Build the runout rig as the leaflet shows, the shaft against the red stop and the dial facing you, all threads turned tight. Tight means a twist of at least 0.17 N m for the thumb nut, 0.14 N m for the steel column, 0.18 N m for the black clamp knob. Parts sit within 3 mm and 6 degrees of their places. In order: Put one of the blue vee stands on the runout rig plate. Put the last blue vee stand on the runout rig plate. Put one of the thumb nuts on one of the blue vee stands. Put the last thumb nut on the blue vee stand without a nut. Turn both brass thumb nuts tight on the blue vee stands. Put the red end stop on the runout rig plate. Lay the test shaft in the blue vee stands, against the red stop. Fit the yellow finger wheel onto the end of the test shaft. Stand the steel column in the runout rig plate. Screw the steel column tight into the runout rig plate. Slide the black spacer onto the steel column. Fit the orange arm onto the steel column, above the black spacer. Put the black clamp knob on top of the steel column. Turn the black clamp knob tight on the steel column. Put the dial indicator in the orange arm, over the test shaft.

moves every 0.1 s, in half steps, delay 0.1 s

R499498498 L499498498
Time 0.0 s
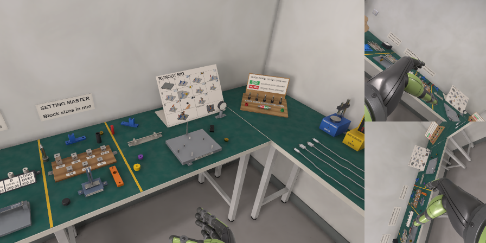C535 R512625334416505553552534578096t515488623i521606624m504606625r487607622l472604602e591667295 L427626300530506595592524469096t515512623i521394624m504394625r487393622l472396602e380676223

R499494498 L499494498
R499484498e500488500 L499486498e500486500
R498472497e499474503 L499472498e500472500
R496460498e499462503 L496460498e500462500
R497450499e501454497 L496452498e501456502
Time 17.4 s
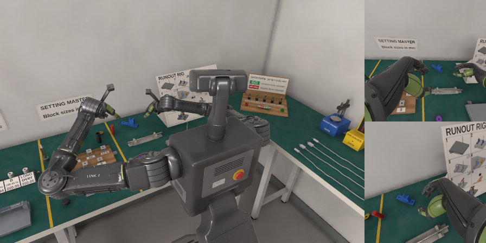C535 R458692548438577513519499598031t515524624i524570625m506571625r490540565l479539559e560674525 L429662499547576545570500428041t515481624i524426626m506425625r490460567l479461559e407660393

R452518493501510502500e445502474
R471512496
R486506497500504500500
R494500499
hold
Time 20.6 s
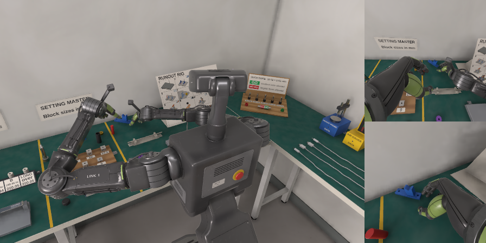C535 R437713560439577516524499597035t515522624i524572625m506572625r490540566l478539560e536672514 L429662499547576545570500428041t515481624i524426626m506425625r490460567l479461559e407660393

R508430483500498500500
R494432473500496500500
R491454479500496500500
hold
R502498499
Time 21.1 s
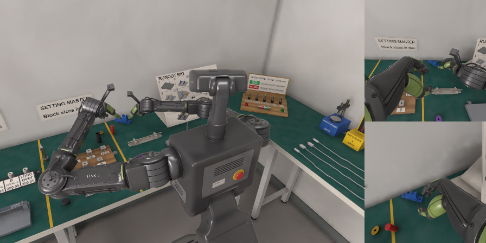C535 R438698555438577515523499597035t515522624i524572625m506572625r490540566l478539560e538664518 L429662499547576545570500428041t515481624i524426626m506425625r490460567l479461559e407660393

hold
R504494499
R503478498e497478502
R502464499e495462503
R503472501e494472502
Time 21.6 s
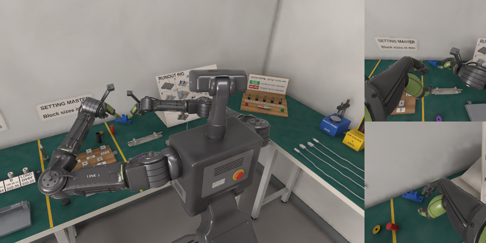C535 R437696555438577515522499597035t515522624i524572625m506572625r490540566l478539560e538662518 L429662499547576545570500428041t515481624i524426626m506425625r490460567l479461559e407660393

hold
R504498499
hold
B500501500
B501509502
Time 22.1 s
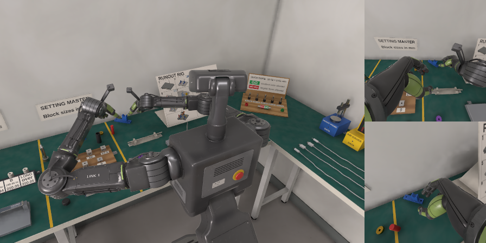C535 R437693555438577515522499597035t515522624i524572625m506572625r490540566l478539560e538658518 L429662499547576545570500428041t515481624i524426626m506425625r490460567l479461559e407661393

B503521506
B505531509
B505534510
B504527508
B502513504
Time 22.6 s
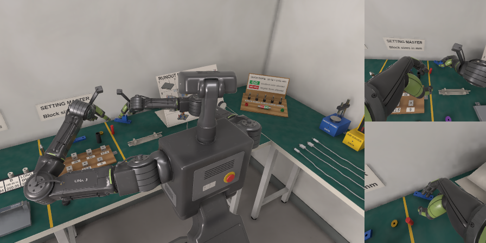C535 R426693550438577514520499598035t515522624i524572625m506572625r490540566l478539560e524658514 L418661494545576546571500430041t515481624i524426626m506425625r490460567l479461559e397661386

hold
hold
hold
R493498493
hold
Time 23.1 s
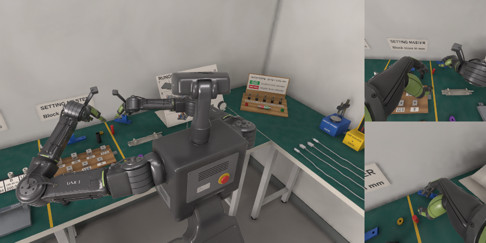C535 R421692548437577513520499598035t515522624i524572625m506572625r490540566l478539560e522658514 L414661491545577546572500430041t515481624i524426626m506425625r490460567l479461559e394661385

hold
hold
hold
hold
R536506514500502500500
